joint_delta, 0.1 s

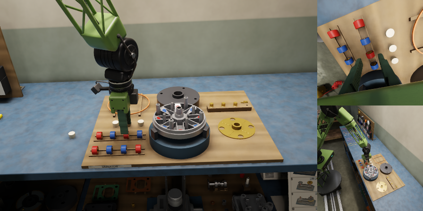R joints -2 32 118 0 30 -116, 734 28 51, 0 0 -100, 88 48 0, 42. Torso joints 577. Base. Camera 218 -441 538, 71 48 -51, 54 -84 -4

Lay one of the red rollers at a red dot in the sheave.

R500500500500500498500 B500500500
